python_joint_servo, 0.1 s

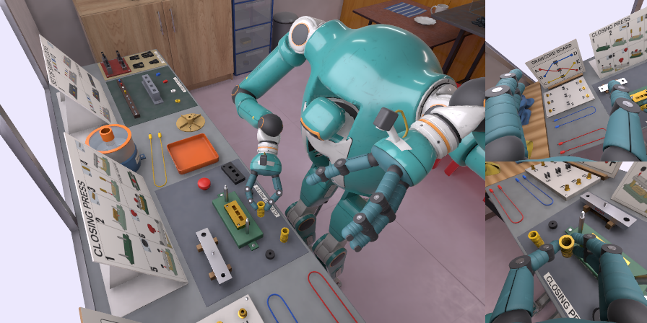R joints 34 34 -54 132 15 -61 122, 365 46 80, 52 65 -56, 77 -63 -2, 14, tips 0 -16 145, 12 15 147, -12 17 147. L joints 30 88 25 136 -102 81 -66, 424 314 437, 86 -13 -50, -33 -89 -33, 126, tips 0 75 145, 12 -74 147, -12 -74 147. Torso joints 480. Base. Camera 672 495 809, -34 -61 -71, -87 49 -1
right.servo_j([0.590, 0.596, -0.945, 2.298, 0.269, -1.059, 2.132])
right.gripper.move(0.014)
right.move_thumb(0.000, -0.016, 0.145)
right.move_index(0.012, 0.015, 0.147)
right.move_middle(-0.012, 0.017, 0.147)
left.servo_j([0.530, 1.528, 0.431, 2.366, -1.785, 1.406, -1.156])
left.gripper.move(0.126)
left.move_thumb(0.000, 0.075, 0.145)
left.move_index(0.012, -0.074, 0.147)
left.move_middle(-0.012, -0.074, 0.147)
torso.move(0.480)
base.move(0.000, 0.000, 0.000)

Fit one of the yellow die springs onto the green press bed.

right.servo_j([0.632, 0.688, -0.846, 2.357, 0.406, -1.127, 2.145])
right.gripper.move(0.000)
right.move_thumb(0.000, -0.002, 0.140)
right.move_index(0.012, 0.003, 0.143)
right.move_middle(-0.012, 0.006, 0.143)
left.servo_j([0.531, 1.529, 0.429, 2.366, -1.786, 1.406, -1.156])
